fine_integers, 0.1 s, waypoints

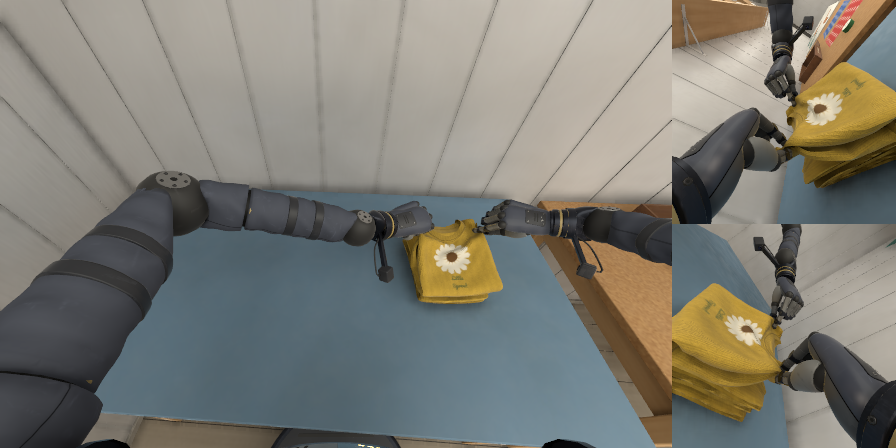R 547 -373 137, 45 39 -81, 7 88 46, 0, tips 14 41 126, 16 56 127, 7 45 63, -10 43 56, -22 42 51. L 542 -212 138, 46 -38 -80, -9 88 -46, 0, tips 14 -43 124, 16 -59 126, 7 -45 62, -10 -43 56, -22 -42 51. Base. Head 0 48. Camera 129 0 629, 67 0 -74, 0 -100 0
54748,-37257,13697,2411,26226,6256,0,1367,4110,12574,1589,5573,12670,663,4519,6257,-1008,4347,5570,-2192,4189,5090,54242,-21176,13850,-2728,26133,-6144,0,1410,-4274,12409,1567,-5865,12581,669,-4507,6245,-996,-4260,5609,-2171,-4175,5114,0,0,0,-3,8380

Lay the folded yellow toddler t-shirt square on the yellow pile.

55222,-37209,13239,2496,26099,6192,0,1915,7614,10976,2266,2230,11085,665,4442,6360,-1019,4374,5544,-2152,4193,5103,54656,-21204,13328,-2757,25924,-6143,0,1799,-7013,11072,2137,-2963,11202,665,-4505,6230,-1007,-4285,5587,-2098,-4126,5129,0,0,-1,-31,8203
